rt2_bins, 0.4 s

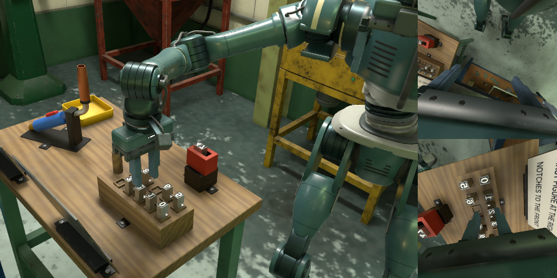R 495 -407 121, -1 0 -100, 96 -28 -2, 31. L 287 -34 368, 0 0 -100, 0 100 0, 110. Base. Camera 1014 -17 630, -75 -37 -54, -48 88 6

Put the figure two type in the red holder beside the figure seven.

0 133 127 127 128 128 128 183 128 128 128 128 128 128 0 128 128 128
